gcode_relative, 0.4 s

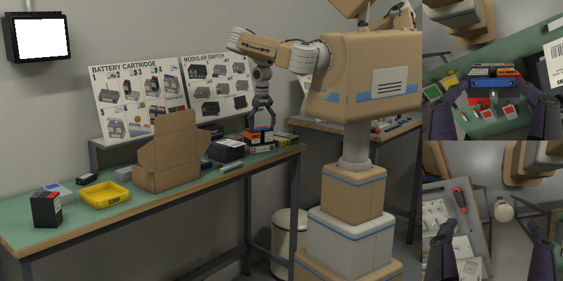R 341 -377 177, 0 0 -100, 0 100 0, 126, tips 0 -74 146, 0 74 147. L 384 167 121, 0 0 -100, 14 99 0, 87, tips 0 51 146, 0 -52 147. Base. Camera -1066 1302 602, 82 -49 -28, -52 -85 -2

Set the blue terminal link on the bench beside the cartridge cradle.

T1 G91 G1 X0.2 Y0.3 Z0.0
T2 G91 G1 X0.0 Y0.0 Z0.0 A0.0 B0.0 C0.0 S93.6
T2 M100 (thumb) 0.0 1.8 0.0
T2 M100 (index) 0.0 -2.7 0.0
